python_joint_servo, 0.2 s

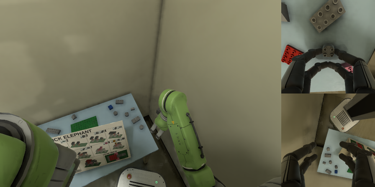R joints -28 -49 88 76 113 156 0, 344 -53 312, 0 0 -100, -77 63 0, 60, tips 18 -38 146, 18 37 147, -18 37 147, -18 -38 147. L joints 86 18 18 36 21 -89 59, 92 644 23, -8 -4 -100, 46 -89 0, 25, tips 18 21 146, 18 -20 146, -18 -5 140, -18 5 140. Torso joints 835. Base. Camera 102 16 931, 57 10 -81, 17 -99 0
right.servo_j([-0.497, -0.846, 1.543, 1.326, 1.968, 2.728, 0.008])
right.gripper.move(0.060)
right.move_thumb(0.018, -0.038, 0.146)
right.move_index(0.018, 0.037, 0.147)
right.move_middle(-0.018, 0.037, 0.147)
right.move_ring(-0.018, -0.038, 0.147)
left.servo_j([1.502, 0.307, 0.310, 0.637, 0.375, -1.546, 1.026])
left.gripper.move(0.025)
left.move_thumb(0.018, 0.021, 0.146)
left.move_index(0.018, -0.020, 0.146)
left.move_middle(-0.018, -0.005, 0.140)
left.move_ring(-0.018, 0.005, 0.140)
torso.move(0.835)
base.move(0.000, 0.000, 0.000)

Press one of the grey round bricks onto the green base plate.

right.servo_j([-0.495, -0.847, 1.542, 1.326, 1.969, 2.728, 0.007])
right.move_thumb(0.018, -0.039, 0.147)
right.move_index(0.018, 0.038, 0.147)
right.move_middle(-0.018, 0.038, 0.147)
left.servo_j([1.453, 0.239, 0.378, 0.683, 0.405, -1.613, 1.106])
left.gripper.move(0.010)
left.move_thumb(0.018, -0.007, 0.134)
left.move_index(0.018, 0.017, 0.127)
left.move_middle(-0.018, 0.015, 0.130)
left.move_ring(-0.018, -0.015, 0.130)
